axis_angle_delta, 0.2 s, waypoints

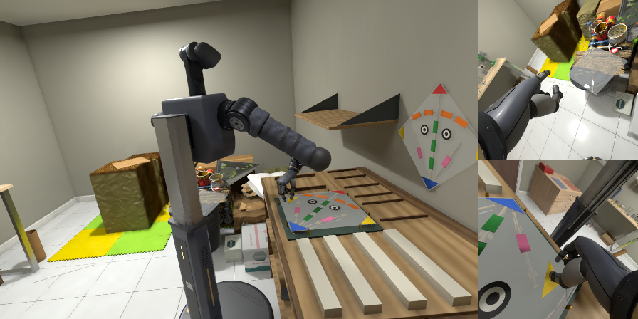R 305 -257 897, -12 -8 -99, -92 39 8, 12, tips 15 27 124, 15 65 126, 7 44 74, -10 40 66, -21 39 59. L 400 439 1064, 0 0 -100, 0 -100 0, 0, tips 33 -78 95, 26 -142 99, 5 -41 64, -10 -37 61, -22 -37 55. Base. Camera -640 -823 1427, 71 65 -27, 65 -76 -11

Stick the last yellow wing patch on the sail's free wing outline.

right position: 0.0 0.0 0.0; gripper: 1.2; thumb: 0.0 0.0 0.0; index: 0.0 0.0 0.0; middle: 0.0 0.0 0.0; ring: 0.0 0.0 0.0; little: 0.0 0.0 0.0
left position: 0.0 0.0 0.0; thumb: 0.0 0.0 0.0; index: 0.0 -0.2 -0.3; middle: 0.0 0.0 0.0; ring: 0.0 0.0 0.0; little: 0.0 0.0 0.0
base: 0.0 0.0 0.0
